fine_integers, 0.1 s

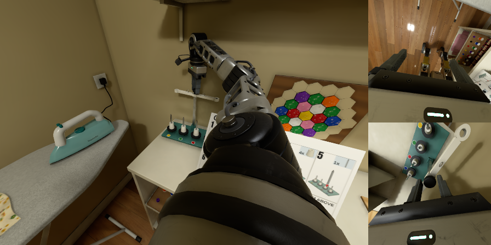R 293 -703 270, 0 0 -100, 67 -74 0, 37. L 341 146 310, 0 0 -100, 0 -100 0, 110. Base. Head -66 35. Camera 76 -80 536, 33 -74 -58, -91 -41 0
29285,-70342,27024,-29317,-11270,-27,3726,34050,14610,31038,-31413,2,5,11000,0,0,0,-11483,6192

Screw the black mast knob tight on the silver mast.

29262,-70353,27008,-26179,-17347,-24,3725,34050,14609,31038,-31411,3,9,11000,-10,0,0,-11463,6189
